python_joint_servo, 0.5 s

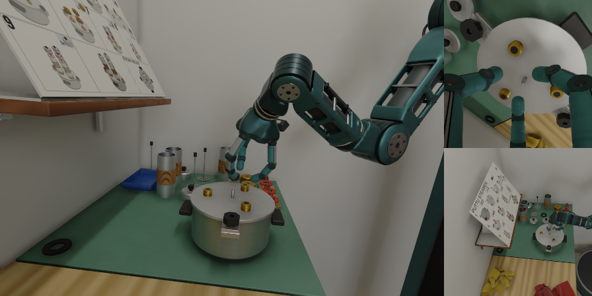R joints -21 26 96 -56 -110 -104, 532 48 168, 19 -15 -97, -19 96 -19, 43, tips 0 -30 152, 25 15 152, -26 15 152. Torso joints 726. Base. Camera 576 568 341, 2 -97 -22, -100 -4 7
arm.servo_j([-0.366, 0.454, 1.676, -0.980, -1.914, -1.817])
arm.gripper.move(0.043)
arm.move_thumb(0.000, -0.030, 0.152)
arm.move_index(0.025, 0.015, 0.152)
arm.move_middle(-0.026, 0.015, 0.152)
torso.move(0.726)
base.move(0.000, 0.000, 0.000)

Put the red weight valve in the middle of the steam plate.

arm.servo_j([-0.158, 0.263, 1.898, -1.017, -1.801, -1.876])
arm.gripper.move(0.044)
arm.move_index(0.026, 0.015, 0.153)
